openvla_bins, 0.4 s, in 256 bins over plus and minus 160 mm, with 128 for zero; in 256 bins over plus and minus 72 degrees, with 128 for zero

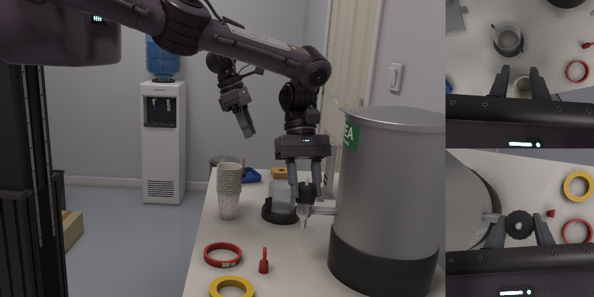R 177 92 807, 5 98 -17, -98 2 -19, 40. L 72 -45 1027, 37 92 12, -31 24 -92, 30. Base. Camera 475, 3 -96 -26

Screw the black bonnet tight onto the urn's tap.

128 128 128 128 129 128 117 128 128 128 128 128 128 71 128 128 128
